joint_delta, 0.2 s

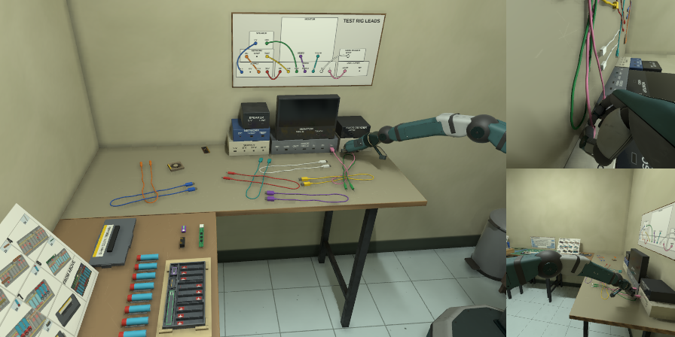R joints 54 75 44 6 -66, 530 -693 839, -15 -73 -67, 99 -13 -8, 0, tips 18 36 105, 20 54 105, 7 43 68. Torso joints 606. Base. Camera 1174 758 1633, -11 -85 -51, -99 11 2

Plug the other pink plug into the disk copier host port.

R504505488505500500t500501500i499501502m500500499 B500500500
